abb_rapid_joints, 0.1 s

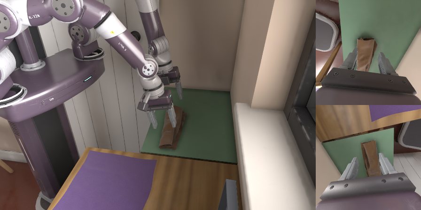R joints -36 36 32 75 -9 25 -64, 472 91 850, 22 8 -97, -93 -29 -23, 60. L joints 11 20 34 110 -39 2 -44, 416 264 850, 23 7 -97, 92 30 24, 60. Torso joints 682. Base. Camera 803 -486 1371, -44 71 -55, 86 50 -3
T_ROB_R: MoveAbsJ [-35.8,36.0,31.8,74.5,-9.0,24.9,-64.1], vmax, fine, tool0;
T_ROB_R: g_MoveTo 60.4;
T_ROB_L: MoveAbsJ [11.0,19.8,34.2,110.4,-39.0,2.2,-44.3], vmax, fine, tool0;
T_ROB_L: g_MoveTo 60.0;
Set_torso [681.7];
Set_base [0.0,0.0,0.0];

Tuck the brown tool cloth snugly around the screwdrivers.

T_ROB_R: MoveAbsJ [-34.8,34.5,30.6,75.7,-6.1,28.7,-67.8], vmax, fine, tool0;
T_ROB_R: g_MoveTo 62.4;
T_ROB_L: MoveAbsJ [12.7,35.7,1.6,129.7,-28.5,2.0,-56.4], vmax, fine, tool0;
T_ROB_L: g_MoveTo 61.5;
Set_base [0.1,0.0,0.0];
